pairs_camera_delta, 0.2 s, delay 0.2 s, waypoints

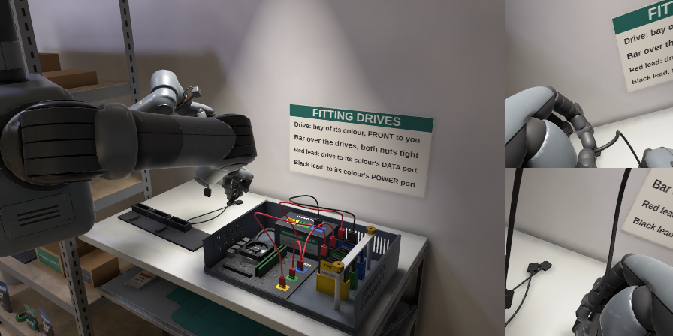R -62 82 1282, -19 82 53, 67 -29 68, 1, tips 17 36 122, 24 55 125, 6 53 124, -13 42 57. L -119 -90 1249, 34 90 26, -37 39 -84, 0, tips 17 -38 107, 24 -50 109, 6 -44 65, -13 -42 58. Base. Camera 636, -3 -94 -34

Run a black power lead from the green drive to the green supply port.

R: position x=+62 y=-45 z=-48 rotation rx=-1.0 ry=-1.1 rz=+0.5 grip=-1 thumb thumb_x=+8 thumb_y=+44 thumb_z=-27 index index_x=-2 index_y=-25 index_z=-13 middle middle_x=+0 middle_y=-24 middle_z=-16 ring ring_x=+0 ring_y=+0 ring_z=+0 | L: position x=+0 y=-1 z=+1 rotation rx=+0.3 ry=+13.0 rz=+4.5 thumb thumb_x=+1 thumb_y=-3 thumb_z=-1 index index_x=+0 index_y=+3 index_z=-2 middle middle_x=+0 middle_y=+0 middle_z=+0 ring ring_x=+0 ring_y=+1 ring_z=+1 | base forward=+0 left=+0 turn_left=+0.0
